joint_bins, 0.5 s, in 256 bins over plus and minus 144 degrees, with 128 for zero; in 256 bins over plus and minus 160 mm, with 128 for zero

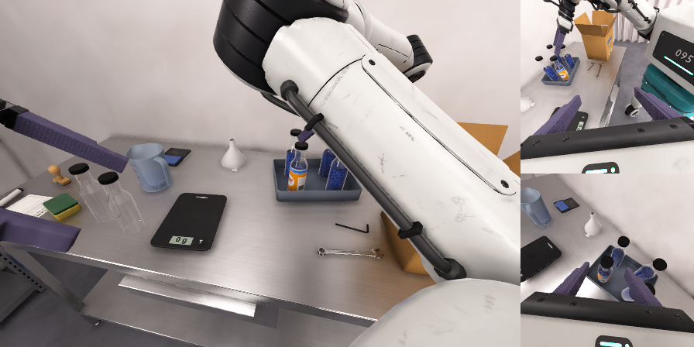R joints 124 -17 101 111 101 78 -93, 502 -472 248, 65 -3 -76, -4 -100 0, 85. L joints 87 31 -53 88 -52 92 -41, 403 12 335, -31 -72 -62, -93 36 5, 128. Torso joints 383. Camera 144 -49 489, 68 -45 -58, -55 -83 0

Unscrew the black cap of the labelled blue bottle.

128 128 128 128 129 128 128 169 128 128 128 128 128 128 128 255 128
